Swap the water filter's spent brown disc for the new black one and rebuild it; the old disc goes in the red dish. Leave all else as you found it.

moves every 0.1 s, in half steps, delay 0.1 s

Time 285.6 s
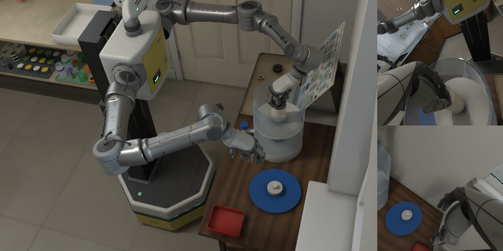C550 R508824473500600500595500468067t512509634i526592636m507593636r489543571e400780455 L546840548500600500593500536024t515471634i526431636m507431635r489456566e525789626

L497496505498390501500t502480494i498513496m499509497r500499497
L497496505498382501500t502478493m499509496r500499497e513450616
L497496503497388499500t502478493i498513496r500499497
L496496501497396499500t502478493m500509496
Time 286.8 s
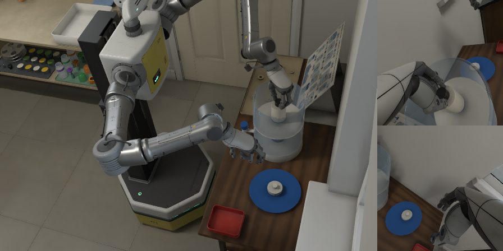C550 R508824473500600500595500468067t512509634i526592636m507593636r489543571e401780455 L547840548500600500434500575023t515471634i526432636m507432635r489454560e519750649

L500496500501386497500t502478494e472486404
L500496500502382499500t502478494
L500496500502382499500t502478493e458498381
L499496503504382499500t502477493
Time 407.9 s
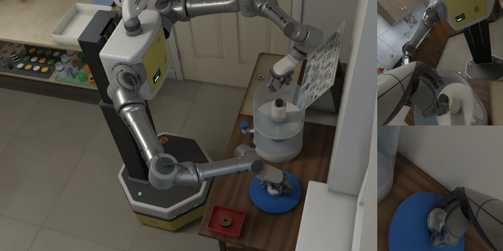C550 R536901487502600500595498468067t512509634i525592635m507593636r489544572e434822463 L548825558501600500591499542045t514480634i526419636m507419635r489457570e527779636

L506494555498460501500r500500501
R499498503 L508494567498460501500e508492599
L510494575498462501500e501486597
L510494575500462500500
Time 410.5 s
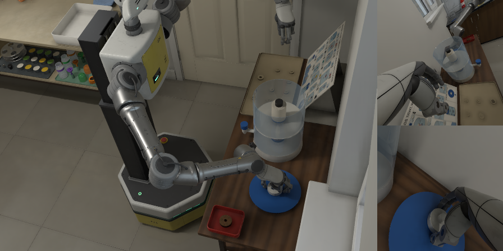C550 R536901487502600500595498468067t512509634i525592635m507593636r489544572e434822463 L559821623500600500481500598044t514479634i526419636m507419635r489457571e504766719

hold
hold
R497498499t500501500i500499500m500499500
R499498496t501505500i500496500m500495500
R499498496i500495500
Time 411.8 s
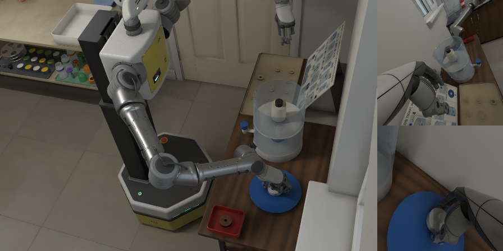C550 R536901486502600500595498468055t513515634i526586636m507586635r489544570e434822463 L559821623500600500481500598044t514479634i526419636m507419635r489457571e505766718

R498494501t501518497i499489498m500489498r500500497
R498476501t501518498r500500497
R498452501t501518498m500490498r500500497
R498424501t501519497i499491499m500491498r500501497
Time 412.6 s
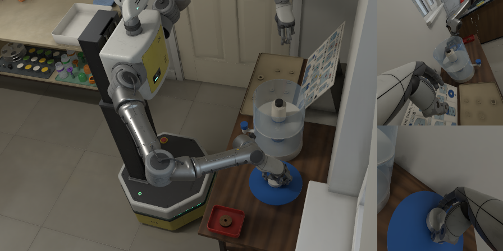C550 R536882486502600499595498468054t513515634i526584635m507585636r489545563e432812460 L559821623500600500481500598044t514479634i526419636m507419635r489457571e505766718

R499382504t501519497r500501499
R498382507t501519497r500501499
R498382507t501519497
R500382506t501519497
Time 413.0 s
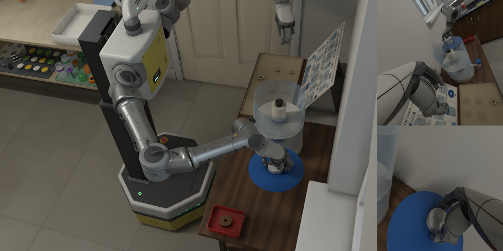C550 R536859487502600500595498468054t513515634i526584635m507585636r489546560e431800459 L559821623500600500481500598044t514479634i526419636m507419635r489457571e505766718

R501384508t501519497
R502386518498500501500t501519497
R503390533t501519497
R508410561t501519497
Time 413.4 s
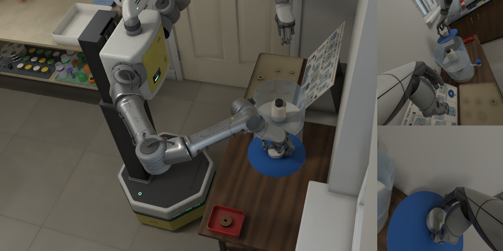C550 R537833490502600499595497468054t513515634i526584635m507585636r489546560e433788460 L559821623500600500481500598044t514479634i526419636m507419635r489457571e505766718

R513434584t501519497
R517462602t501519497
R518482610t501519497
R517494613t501519497
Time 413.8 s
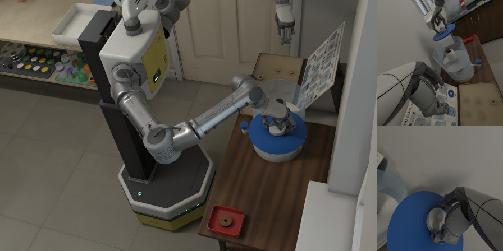C550 R540821507502600499595498468054t513515634i526584635m507585636r489546560e445783467 L559821623500600500481500598044t514479634i526419636m507419635r489457571e505766718

R517498613t501519497
R515498613t501519497
R514498611t501519497
R514502605t501519497
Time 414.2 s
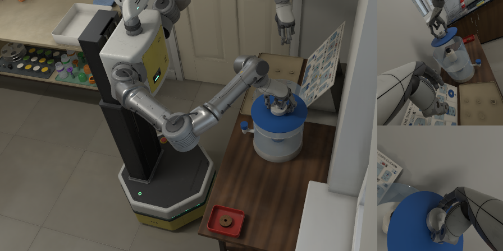C550 R543821528502600499595498467054t513515634i526584635m507585636r489546560e457782475 L559821623500600500481500598044t514479634i526419636m507419635r489457571e505766718

R514506592t501519497
R510514568t501519497
R505518540t501519497
R499514517t501519497
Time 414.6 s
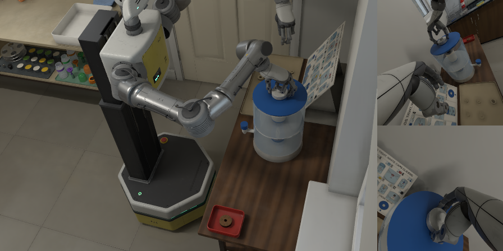C550 R547823547502600498595498468054t513515634i526584635m507585636r489546560e468781486 L560821623500600500481500598044t514479634i526419636m507419635r489457571e505766718

Rt501519497
Rt501519497
Rt501519497
Rt501519497
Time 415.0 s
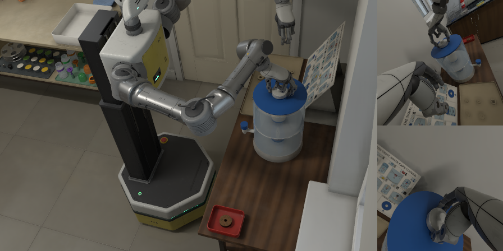C550 R547825549502600499595498468054t513515634i526584635m507585636r489546560e470782488 L559821623500600500481500598044t514479634i526419636m507419635r489457571e505766718

Rt501519497
R495496497t501519497
R494496496t501519497
Rt501519497
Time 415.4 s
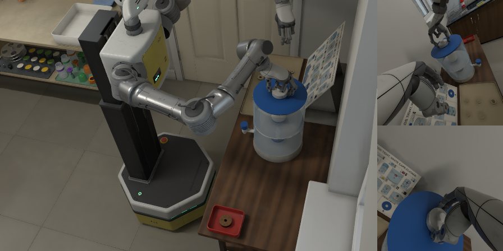C550 R547825549502600499595498468054t513515634i526584635m507585636r489546560e470782487 L560821623500600500481500598044t514479634i526419636m507419635r489457571e504766719

Rt501519497
R497498499t501519497
Rt501519497
Rt501519497
R496500499t501519497
R496504499t502519497
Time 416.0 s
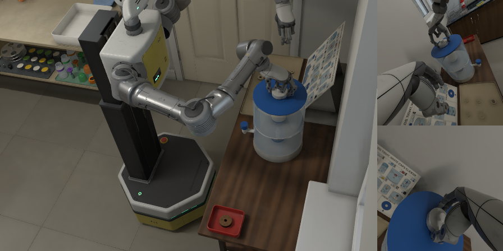C550 R547825549502600499595498468054t513515634i526584635m507585636r489546560e470782487 L560821623500600500481500598044t514479634i526419636m507419635r489457571e505766718

R496508499t502519497
R497510499t502519497
R497510497t502519497
R497508497t502519497
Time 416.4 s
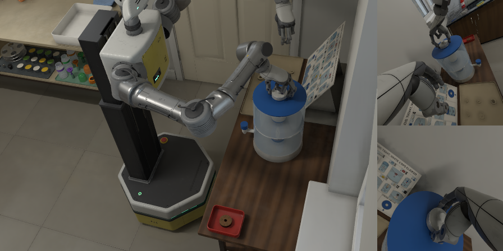C550 R547828549502600499595498468054t513515634i526584635m507585636r489546560e470783487 L559821623500600500481500598044t514479634i526419636m507419635r489457571e505766718

Rt502519497
R496500499t502519497
Rt502519497
Rt502519497
Rt502518498
Rt502518498
R497500499t501509499i499495499m500495499
Rt500501500i500500501m500499500
Rt500499500i500501500m500501500
Ri500501500m500501500
Rm500501500
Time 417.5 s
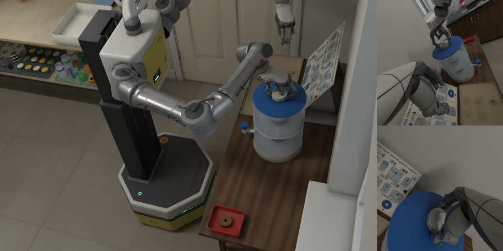C550 R547829549502600499595498468057t512513634i526586636m507587636r489546560e470784487 L559821623500600500481500598044t514479634i526419636m507419635r489457571e505766718

Rt500499500i500501500m500501500
Rt499496500i500505500m500505500r500500501
Rt499492500i500508500m500508500r500498505
Rt498491500i500510500m500510500r500497507
Ri500508500m500508500r500497507
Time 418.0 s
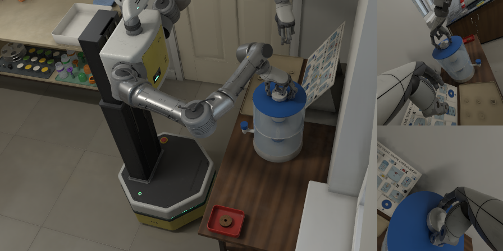C550 R547829549502600499595498468072t511506634i526594636m507595636r489544564e470784487 L559821623500600500481500598044t514479634i526419636m507419635r489457571e505766718

Rm500504500r500499506
Rr500500504
hold
Rt500501500r500500501
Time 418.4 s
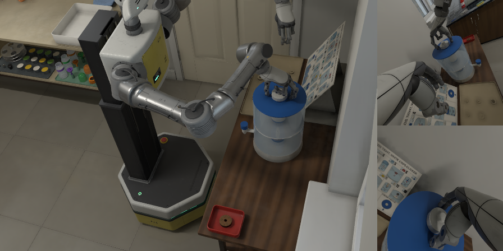C550 R547829549502600499595498468080t511503634i526599636m507599636r489543570e470784487 L559821623500600500481500598044t514479634i526419636m507419635r489457571e505766718

R497490499r500500501
R496474499
R495452497
R492432496e499478504
R478428486e487474492
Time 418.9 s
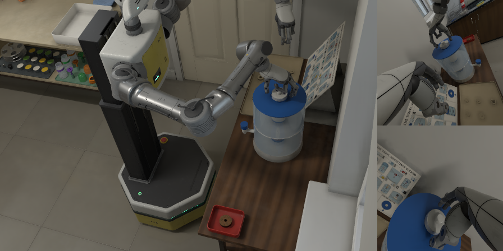C550 R547822548502600499595498468079t511503634i526599636m507599636r489543571e469780487 L560821623500600500481500598044t514479634i526419636m507419635r489457571e505766718

R451442468
R429460452
R417476441
R414488438
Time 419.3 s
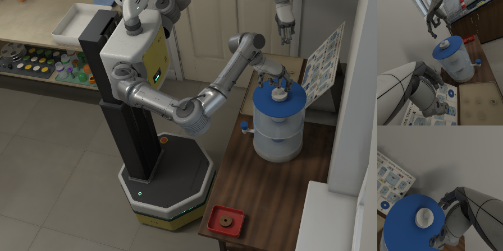C550 R537812542503600499595497468079t511503634i526599636m507599636r489543571e459776478 L559821623500600500481500598044t514479634i526419636m507419635r489457571e505766718

R413492441
R413492441
R413492441
R416492444
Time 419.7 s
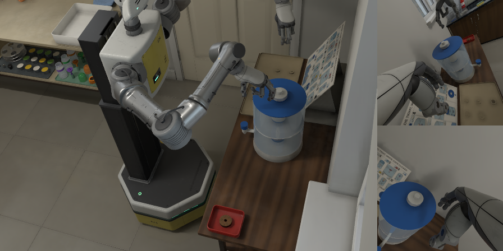C550 R521810531503600499595497468079t511503634i526599636m507599636r489543571e446775469 L559821623500600500481500598044t514479634i526419636m507419635r489457571e505766718

R422492448
R435494458
R451496468
R470496480
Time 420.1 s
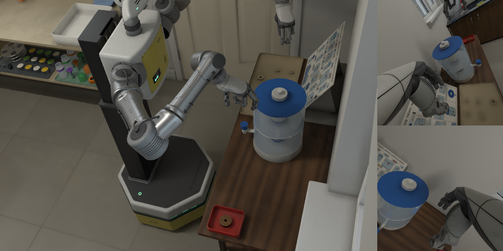C550 R505809520503600499595497468079t511503634i526599636m507599636r489543571e425774460 L559821623500600500481500598044t514479634i526419636m507419635r489457571e505766718

R486498490
hold
hold
hold
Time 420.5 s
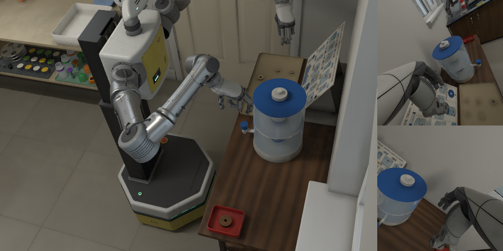C550 R502809518502600499595497468079t511503634i526599636m507599636r489543571e423774459 L559821623500600500481500598044t514479634i526419636m507419635r489457571e505766718

hold
hold
R499498503
hold
hold
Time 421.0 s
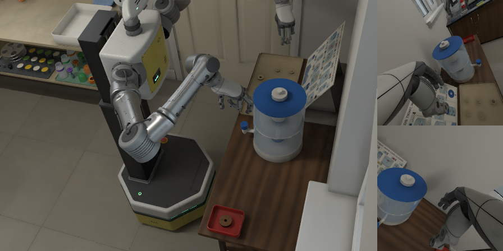C550 R502809518502600499595498468079t511503634i526599636m507599636r489543571e423774459 L559821623500600500481500598044t514479634i526419636m507419635r489457571e505766718

R496500501
hold
hold
hold
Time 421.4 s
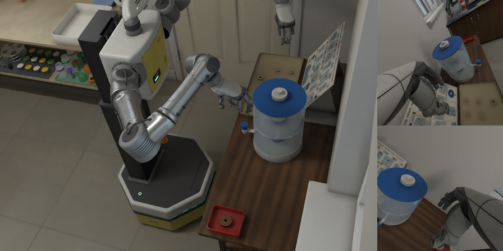C550 R502809518502600499595498468079t511503634i526599636m507599636r489543571e424774460 L559821623500600500481500598044t514479634i526419636m507419635r489457571e505766718

hold
hold
hold
hold
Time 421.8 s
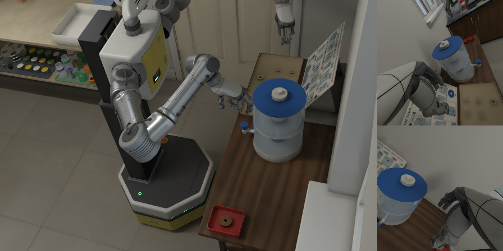C550 R502809518502600499595498468079t511503634i526599636m507599636r489543571e423774460 L559821623500600500481500598044t514479634i526419636m507419635r489457571e505766718

hold
hold
hold
hold
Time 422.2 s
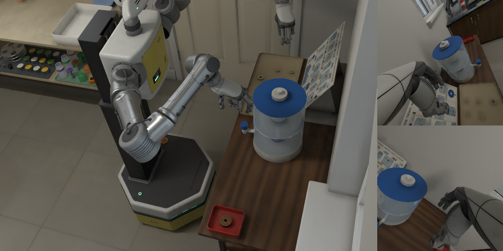C550 R502809518502600499595498468079t511503634i526599636m507599636r489543571e423774460 L559821623500600500481500598044t514479634i526419636m507419635r489457571e505766718

done
